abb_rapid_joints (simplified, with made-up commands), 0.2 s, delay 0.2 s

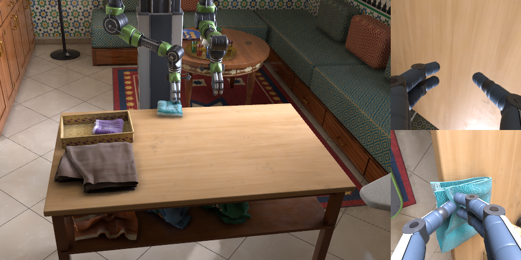R joints -60 -10 88 4 -81 60, 302 34 40, 58 -1 -82, 82 -1 58, 0, tips 0 -7 147, 12 5 148, -12 6 148. L joints -2 -13 109 0 -106 1, 429 212 142, 50 -1 -87, -87 1 -50, 47, tips 0 33 146, 12 -31 147, -12 -32 147. Torso joints 778. Base. Camera 2204 -292 1036, -83 19 -52, 19 98 5
T_ROB_R: MoveAbsJ [-59.8,-10.3,88.3,3.9,-80.6,59.8], v10, fine, tool0;
T_ROB_R: g_MoveTo 0.0;
T_ROB_R: Set_thumb [0.0,-7.4,146.9];
T_ROB_R: Set_index [11.5,5.5,148.5];
T_ROB_R: Set_middle [-11.5,6.5,147.8];
T_ROB_L: MoveAbsJ [-1.6,-12.9,108.9,0.3,-106.0,1.2], v10, fine, tool0;
T_ROB_L: g_MoveTo 47.3;
T_ROB_L: Set_thumb [0.0,33.1,145.8];
T_ROB_L: Set_index [11.5,-31.1,146.7];
T_ROB_L: Set_middle [-11.5,-31.5,146.6];
Set_torso [778.5];
Set_base [0.0,0.0,0.0];

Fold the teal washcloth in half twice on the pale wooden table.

T_ROB_R: MoveAbsJ [-65.0,-11.9,87.5,-1.6,-75.1,65.9], v150, fine, tool0;
T_ROB_R: Set_thumb [0.0,1.4,143.3];
T_ROB_R: Set_index [11.5,-2.9,144.8];
T_ROB_R: Set_middle [-11.5,0.3,145.0];
T_ROB_L: g_MoveTo 47.5;
T_ROB_L: Set_thumb [0.0,33.1,145.9];
T_ROB_L: Set_index [11.5,-31.4,147.0];
T_ROB_L: Set_middle [-11.5,-31.6,147.1];
